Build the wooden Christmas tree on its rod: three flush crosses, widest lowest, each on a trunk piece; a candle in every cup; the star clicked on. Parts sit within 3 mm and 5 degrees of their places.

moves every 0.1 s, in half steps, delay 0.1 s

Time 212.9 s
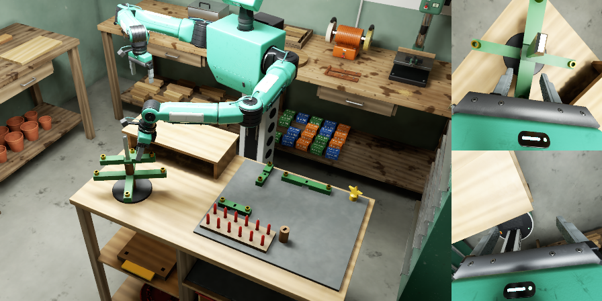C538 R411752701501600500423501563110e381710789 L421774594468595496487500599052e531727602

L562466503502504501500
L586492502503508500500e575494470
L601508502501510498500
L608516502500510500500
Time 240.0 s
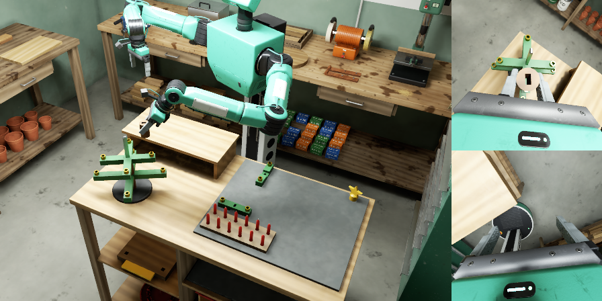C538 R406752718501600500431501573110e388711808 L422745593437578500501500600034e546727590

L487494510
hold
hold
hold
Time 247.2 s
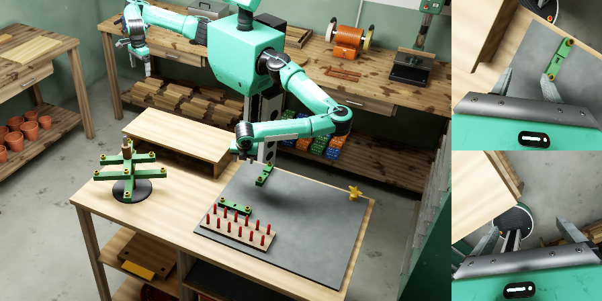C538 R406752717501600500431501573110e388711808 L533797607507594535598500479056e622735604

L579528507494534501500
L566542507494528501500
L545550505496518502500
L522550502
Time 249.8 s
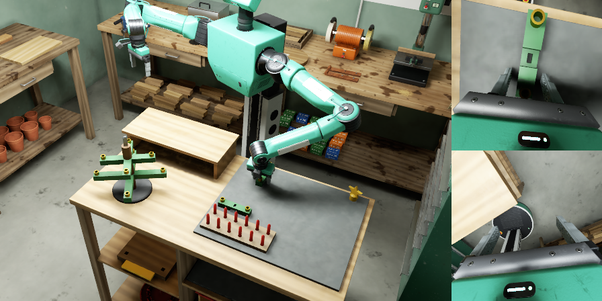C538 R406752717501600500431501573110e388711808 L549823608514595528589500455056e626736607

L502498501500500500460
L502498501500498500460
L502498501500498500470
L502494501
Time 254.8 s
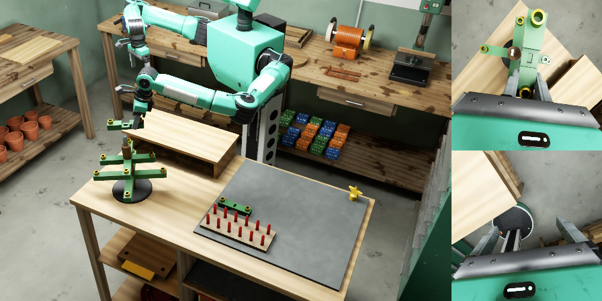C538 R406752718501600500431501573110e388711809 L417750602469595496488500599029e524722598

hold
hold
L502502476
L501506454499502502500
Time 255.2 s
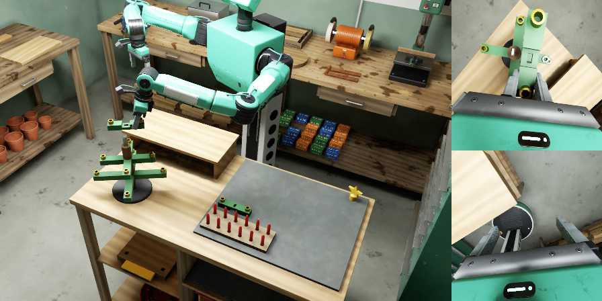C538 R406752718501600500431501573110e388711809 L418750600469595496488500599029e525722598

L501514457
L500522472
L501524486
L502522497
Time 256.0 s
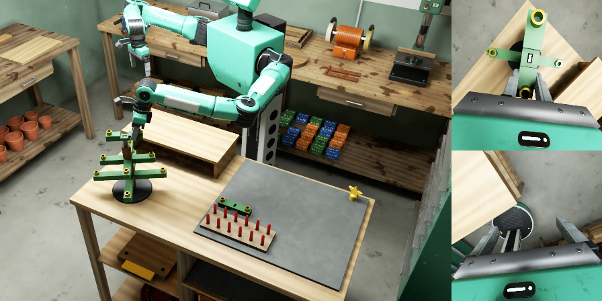C538 R406752718501600500431501573110e388711809 L417756593469595496488500599029e525725597

L503514502
L504530501
L503532500
L503524500
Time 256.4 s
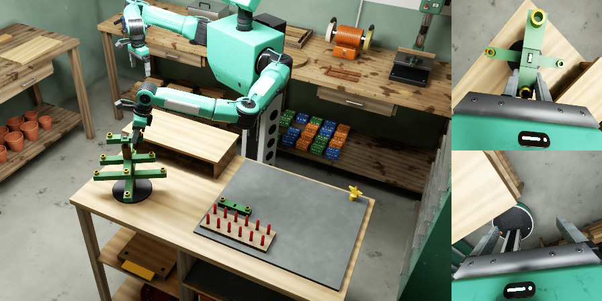C538 R406752718501600500431501573110e388711809 L417762593469595496488500599029e526728597

L504520501
L504518501
L504510501
L504502501
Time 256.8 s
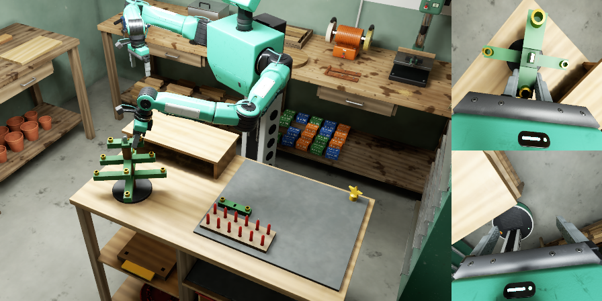C538 R406752718501600500431501573110e388711809 L417765593468595496488501599029e527730597

hold
hold
L504502501501500498523
hold
hold
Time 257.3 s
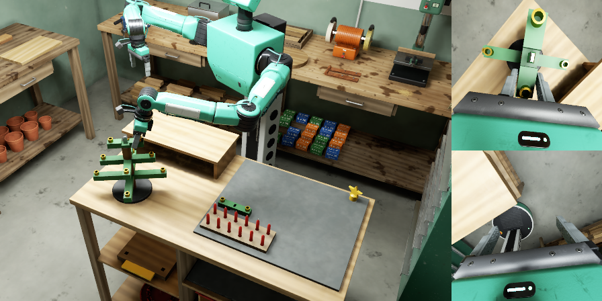C538 R406753718501600500431501573110e388711809 L417766593469595496488500599052e527730597

hold
L506484502
L513462503
L520444503
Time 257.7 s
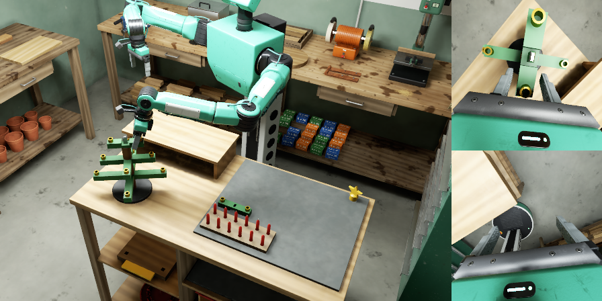C538 R406752718501600500431501573110e388711809 L419761594469595496488500599052e527729597

L522434502
L534448496500502500500
L553478488500508500500
L572510478500512500500
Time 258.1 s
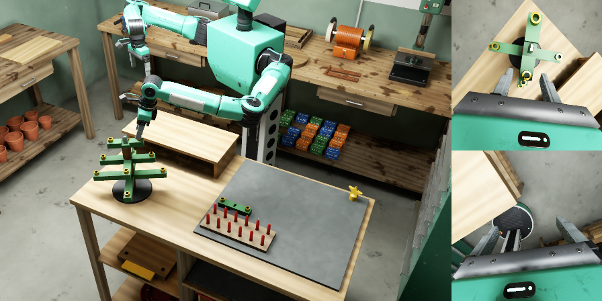C538 R406753718501600500431501573110e388711809 L425753593469595497491500600052e533725594

L585532471502512501500
L592544471502514501500
L592548474500514500500
L590548474500514500500
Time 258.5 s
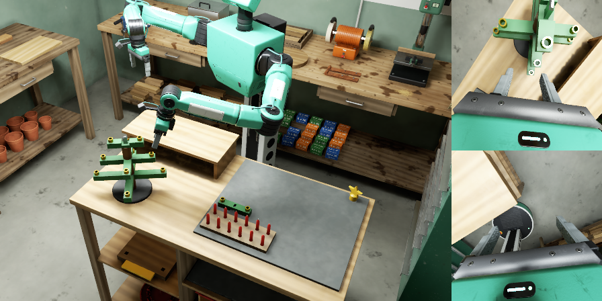C538 R406752717501600500431501573110e388711809 L447763586468595500502500600052e552731589

L590548474501514498500e587522493
L591546473501514498500e587516498
L591546473500514500500
L591548473500514500500
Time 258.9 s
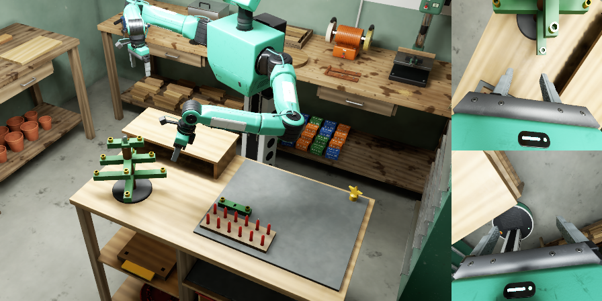C538 R406752718501600500431501573110e388711809 L464772580468595504512500599052e573735588

L588546473500514500500
L588546473500514500500
L590546474501512498500
L590546474501512498500
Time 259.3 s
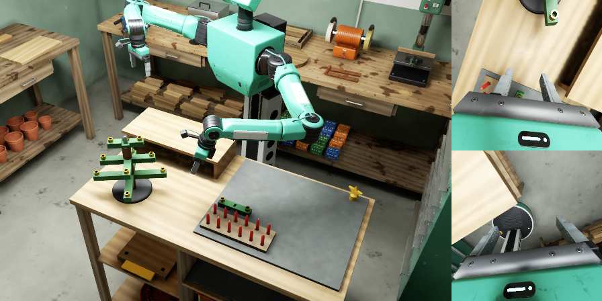C538 R406752717501600500431501573110e388711809 L483783574469595507522500598052e591738591

L590546474500514500500
L591548473500514500500
L591546473498514499500
L588546473500514500500
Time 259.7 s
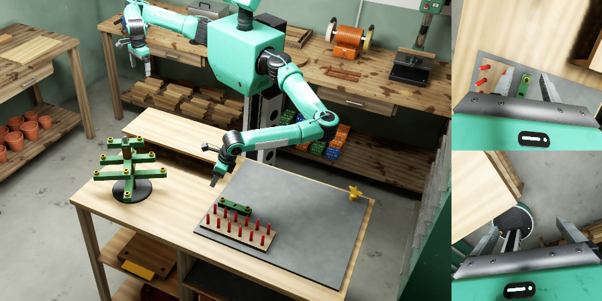C538 R406752717501600500431501573110e388711808 L505795567470595511534500594052e606738596

L588546473500514500500
L587548475500512500500
L586546476498512499500
L566546481498510499500
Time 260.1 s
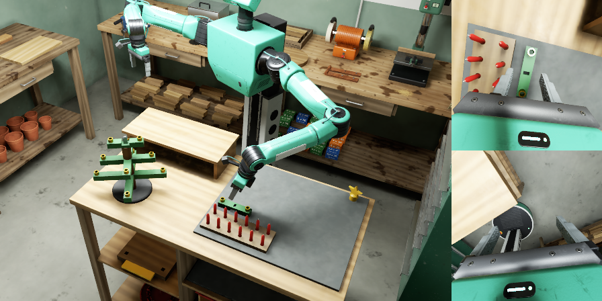C538 R406752717501600500431501573110e388711808 L523805562472595513542500591052e617737601

L537546492500506500500
L512534497
L503514500
hold
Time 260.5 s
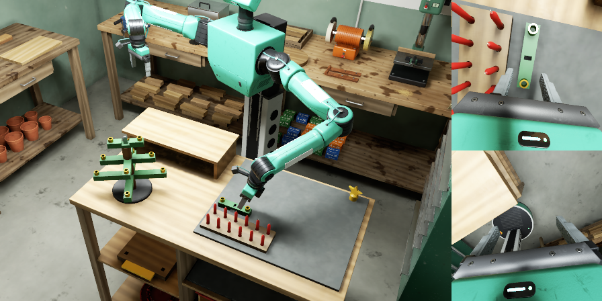C538 R406752717501600500431501573110e388711808 L526812560472595514544500590052e618738602

hold
hold
hold
L499498504
L498498503
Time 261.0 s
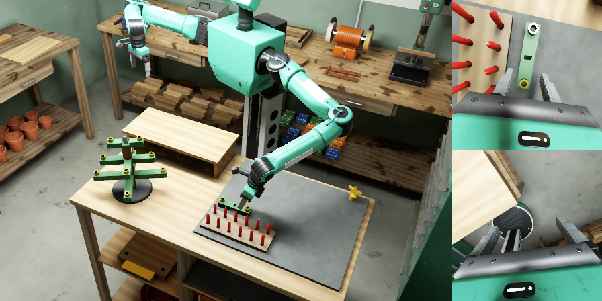C538 R406752717501600500431501573110e388711808 L526812561472595514544500590052e618738602

hold
L500496503
hold
hold
L502516501
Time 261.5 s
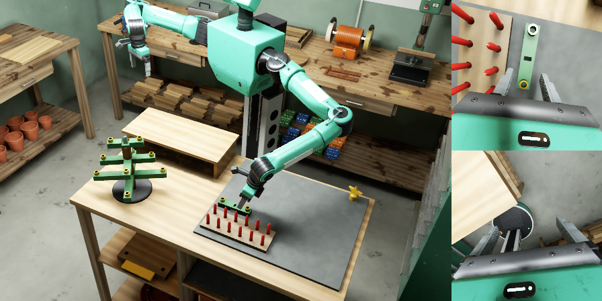C538 R406752717501600500431501573110e388711808 L526811561472595514544500590052e618738602

L502534501
L502542501
L501538498
L502532501e489504494
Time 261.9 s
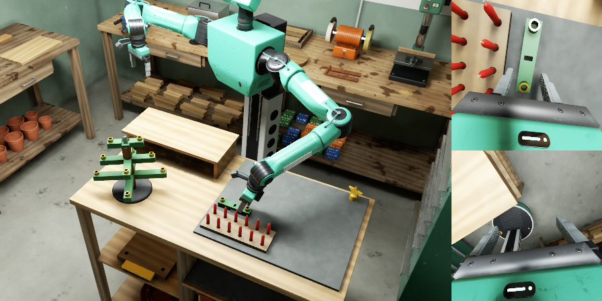C538 R406752717501600500431501573110e388711808 L526820560472595514544500590052e616740602

L500524503
L500510503
hold
hold
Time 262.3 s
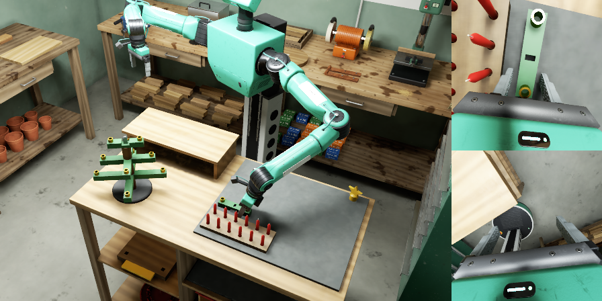C538 R406752717501600500431501573110e388711808 L526823561472595514544500590052e616740601

L502498501500500500460
L502498501500500500460
L500498503500500500460
L500498503500500500490
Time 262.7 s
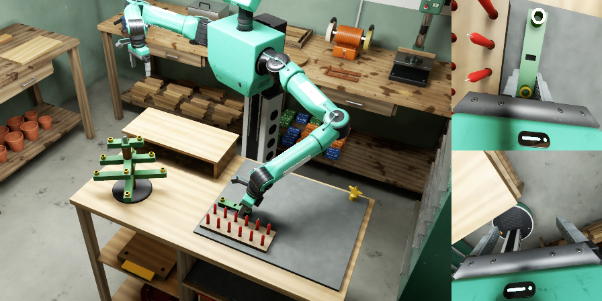C538 R406752717501600500431501573110e388711808 L526823561472595514544500590029e616740601

L500494503500500500490
L500470503500500500490
L500440500
L499414502
L499400504
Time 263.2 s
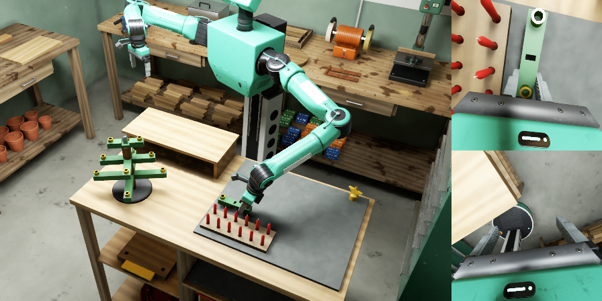C538 R406752717501600500431501573110e388711808 L526815560472595514544500590029e618737602

L496392505500498500500
L488394506500494500500
L473398509500488500500
L459404513500480500500
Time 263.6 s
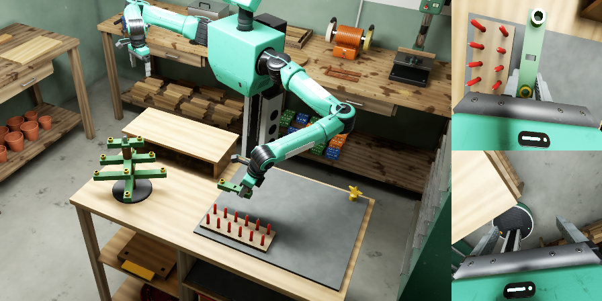C538 R406752717501600500431501573110e388711808 L523790561471595512539500592029e619734602

L442418518500474500500
L430434521500468500500
L424452524500464500500
L423464526502464501500e444496473
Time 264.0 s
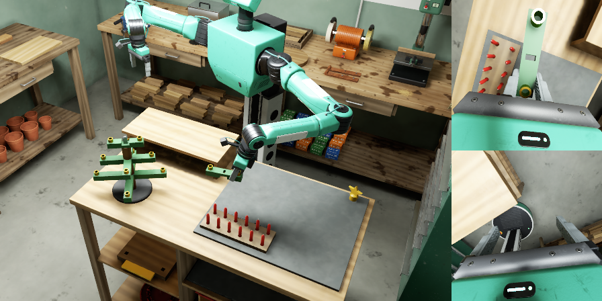C538 R406752717501600500431501573110e388711808 L511776564470595506520500598029e611734598

L424472524502464501500e443496475
L426472522500464500500
L424474524500464500500
L424472524499464502500
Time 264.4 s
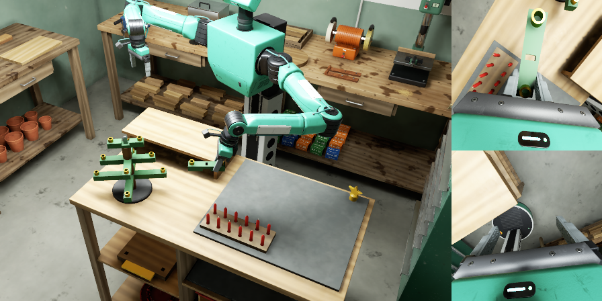C538 R406752717501600500431501573110e388711808 L494771569469595498493500600029e598733593

L424474524499464502500
L426474525500464500500
L427474524500464500500
L426472522500464500500
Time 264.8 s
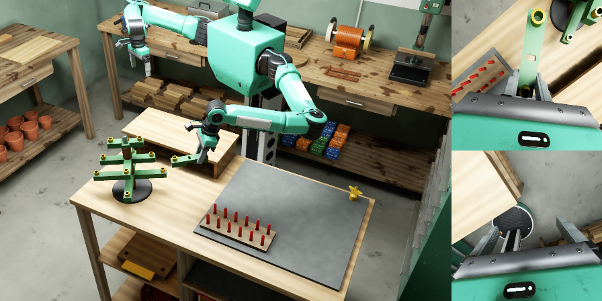C538 R406752717501600500431501573110e388711808 L476765574471595488463500593029e582733589

L426472522500462500500
L427474524500464500500
L429474525499464502500
L430474523499464502500
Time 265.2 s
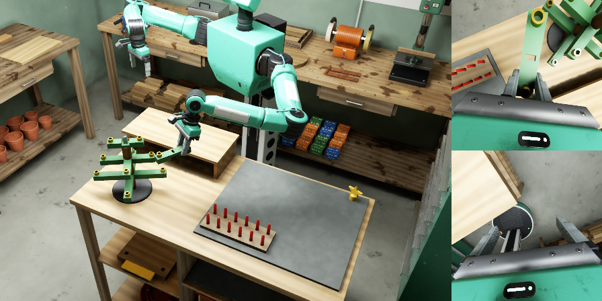C538 R406752717501600500431501573110e388711808 L459759579476595481438500579029e563730588

L428472522500464500500
L427474524500464500500
L427472524499464502500
L429474525500464500500
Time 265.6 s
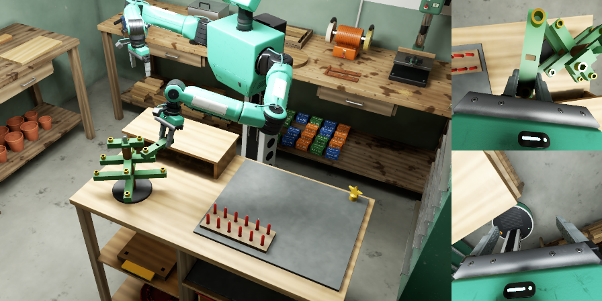C538 R406752717501600500431501573110e388711808 L445755583481595476421500561029e543726591

L430472523500464500500
L430474523499464502500
L430472523497464500500
L430474523498464499500
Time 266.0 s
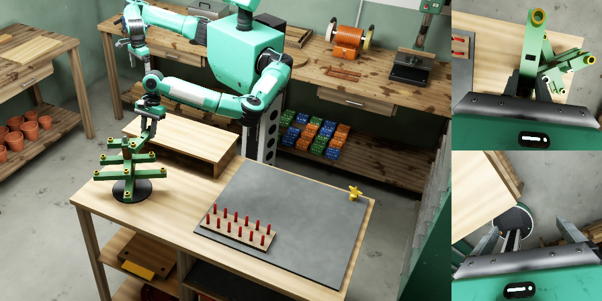C538 R406752718501600500431501573110e388711809 L429749588488595471407500537029e522721599

L429474525500464500500
L430472523499464502500
L430472523499464502500
L433476523499466502500
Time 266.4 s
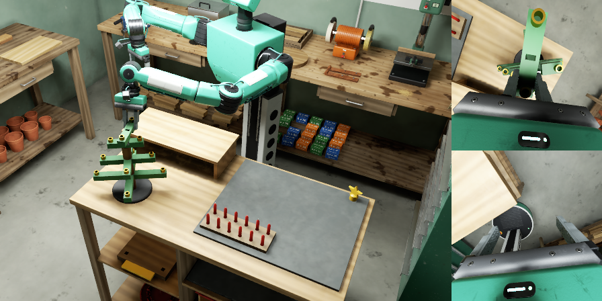C538 R406752718501600500431501573110e388711809 L410743594498595470400501507029e502714614

L440494521499470502500
L453516517499474502500
L477534507499486502500
L497540500499496502500
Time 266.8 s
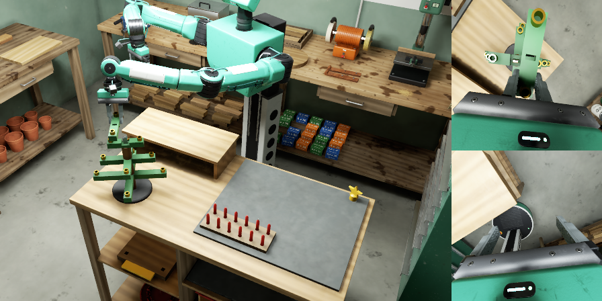C538 R406753718501600500431501573110e388711808 L399746598504595469401500488029e488713629

L507526498
L506508499
hold
hold
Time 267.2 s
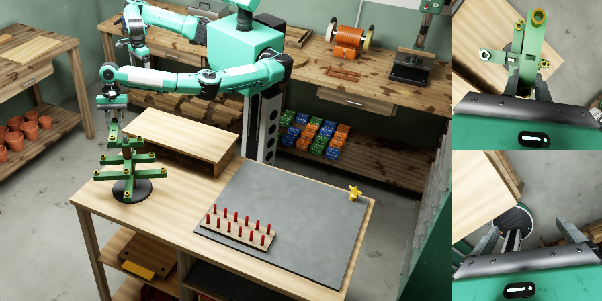C538 R406752717501600500431501573110e388711808 L399750597504595469401500488029e489715628

hold
hold
L508498496
L511498496
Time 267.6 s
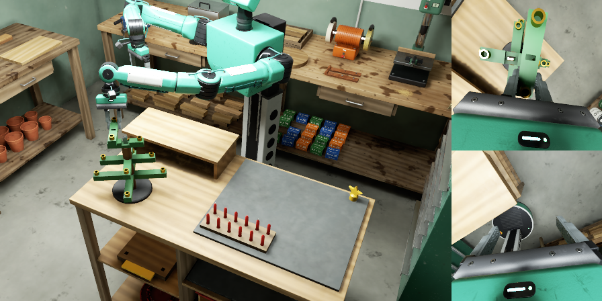C538 R406752718501600500431501573110e388711808 L399750597504595469401500488029e489715628

hold
L507498501
hold
hold
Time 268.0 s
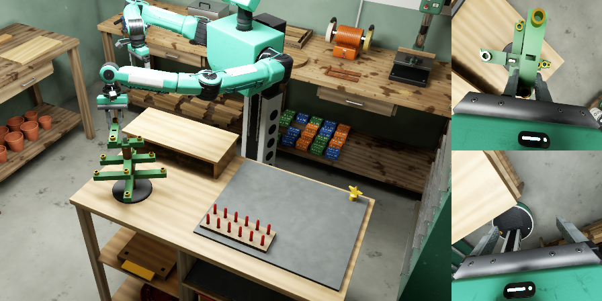C538 R406752718501600500431501573110e388711808 L400750597504595469401500488029e489715627

L522502510
L542506518498500499500
L546512516
L537520514500498500500
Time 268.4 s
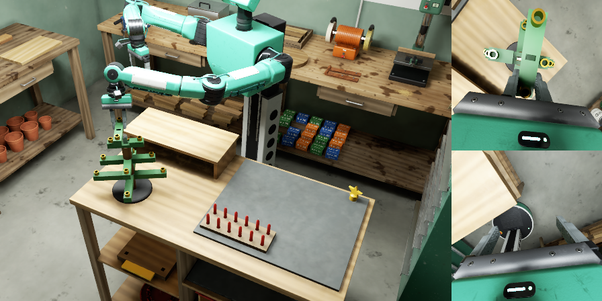C538 R406752718501600500431501573110e388711808 L406751599504595468401500488029e496718619

L522526510
L509530505
L503528502
L504522501
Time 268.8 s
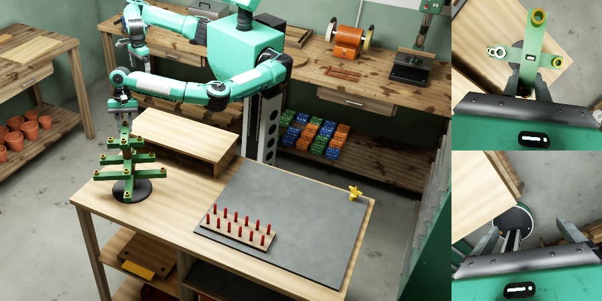C538 R406753718501600500431501573110e388711809 L408758601504595468401500487029e498722616

L504512501
L506502499
hold
hold
L504506501
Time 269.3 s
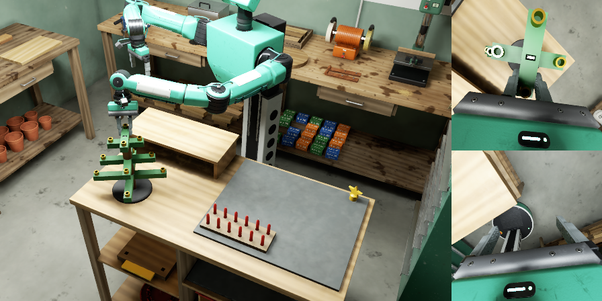C538 R406753718501600500431501573110e388711809 L408759601504595468401500488029e498723616

L504516501
L504520501
L506516499
L506516499
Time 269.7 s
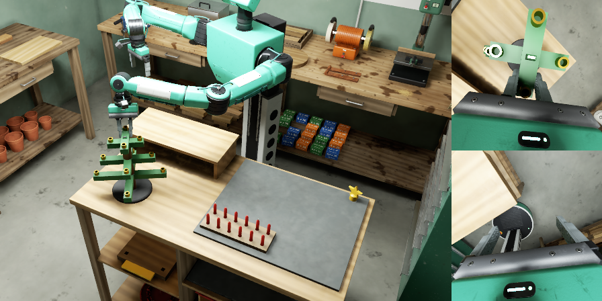C538 R406752718501600500431501573110e388711808 L408763601504595468401500488029e499725616

L506516499
hold
L504504501
hold
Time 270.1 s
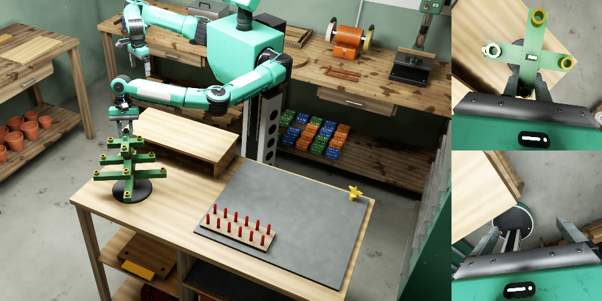C538 R406752718501600500431501573110e388711808 L408765601504594467401500488029e499726616

hold
L504504501503500500521
hold
hold
hold
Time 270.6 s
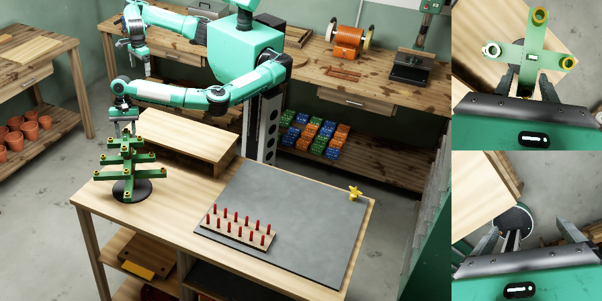C538 R406753718501600500431501573110e388711808 L408766601504595468401501488050e499726616

L503484505
L503462512
L502440517
L501430518
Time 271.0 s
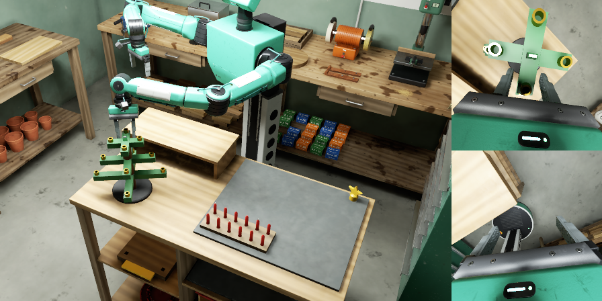C538 R406752718501600500431501573110e388711809 L408761602504595469401500488050e498723616

L511428512
L528432500e513456493
L554454484502498501500e541452468
L582486474504498501500e575456445
